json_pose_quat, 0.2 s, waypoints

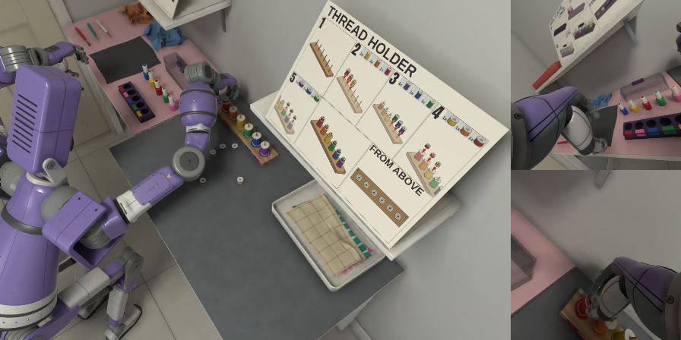R 774 -170 75, 3 -1 -100, 98 -18 3, 27, tips 15 25 125, 21 68 125, 4 68 125, -13 68 121. L 519 245 202, 34 3 -94, -94 -8 -34, 40, tips 15 -19 124, 21 -74 126, 4 -74 125, -13 -74 122. Base. Camera -9 -814 1081, 47 31 -83, 55 -84 0
{"right": {"position": [0.774, -0.170, 0.075], "rotation": [0.014, 0.767, 0.641, 0.011], "gripper": 0.027, "thumb": [0.015, 0.025, 0.125], "index": [0.021, 0.068, 0.125], "middle": [0.004, 0.068, 0.125], "ring": [-0.013, 0.068, 0.121]}, "left": {"position": [0.519, 0.245, 0.202], "rotation": [0.129, -0.727, 0.664, -0.118], "gripper": 0.040, "thumb": [0.015, -0.019, 0.124], "index": [0.021, -0.074, 0.126], "middle": [0.004, -0.074, 0.125], "ring": [-0.013, -0.074, 0.122]}, "base": [0.000, 0.000, 0.000]}

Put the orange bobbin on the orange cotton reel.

{"right": {"position": [0.774, -0.170, 0.076], "index": [0.021, 0.067, 0.125], "middle": [0.004, 0.067, 0.125]}, "left": {"thumb": [0.015, -0.020, 0.124], "index": [0.021, -0.073, 0.125]}}
